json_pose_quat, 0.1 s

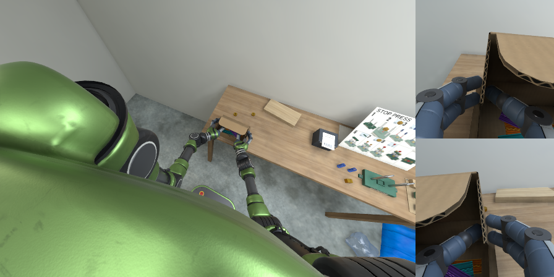R 596 12 98, 99 1 -14, 2 -100 1, 3, tips 0 -10 145, 12 9 146, -12 10 146. L 595 206 97, 99 0 -14, 0 -100 -1, 3, tips 0 8 145, 12 -11 146, -12 -12 145. Base. Camera 87 30 919, 38 21 -90, 48 -88 0
{"right": {"position": [0.596, 0.012, 0.098], "rotation": [0.000, -0.754, -0.010, -0.657], "gripper": 0.003, "thumb": [0.000, -0.010, 0.145], "index": [0.012, 0.009, 0.146], "middle": [-0.012, 0.010, 0.146]}, "left": {"position": [0.595, 0.206, 0.097], "rotation": [0.003, -0.755, 0.004, -0.655], "gripper": 0.003, "thumb": [0.000, 0.008, 0.145], "index": [0.012, -0.011, 0.146], "middle": [-0.012, -0.012, 0.145]}, "base": [0.000, 0.000, 0.000]}

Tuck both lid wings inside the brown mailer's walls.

{"right": {"gripper": 0.014, "thumb": [0.000, -0.017, 0.145], "index": [0.012, 0.016, 0.146], "middle": [-0.012, 0.016, 0.146]}, "left": {"position": [0.595, 0.206, 0.098], "rotation": [0.003, -0.755, 0.005, -0.656], "gripper": 0.025, "thumb": [0.000, 0.025, 0.145], "index": [0.012, -0.026, 0.146], "middle": [-0.012, -0.027, 0.146]}}
